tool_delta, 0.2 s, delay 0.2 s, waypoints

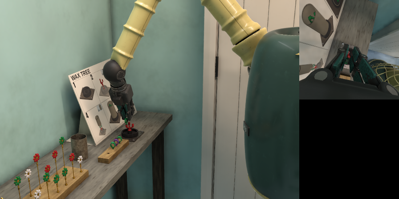R -106 506 1432, 15 89 43, 94 1 -35, 14. Camera 608, -1 30 95, 100 2 0

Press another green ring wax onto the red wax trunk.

R500500500500500499499
